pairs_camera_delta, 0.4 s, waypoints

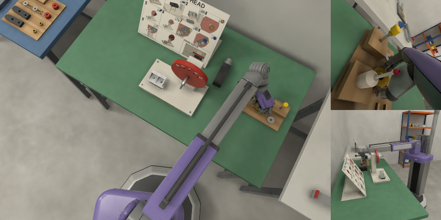R 462 -13 1221, -11 44 89, 68 69 -26, 45, tips 15 13 122, 24 73 123, 6 74 122, -8 31 78, -19 33 70. Base. Camera 1201, -1 -27 -96

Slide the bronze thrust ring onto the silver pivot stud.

position x=+0 y=+0 z=+0 grip=-45 thumb thumb_x=+5 thumb_y=+47 thumb_z=-19 index index_x=-3 index_y=-25 index_z=-7 middle middle_x=-1 middle_y=-22 middle_z=-8 ring ring_x=+0 ring_y=-1 ring_z=-6 little little_x=+2 little_y=-1 little_z=-6
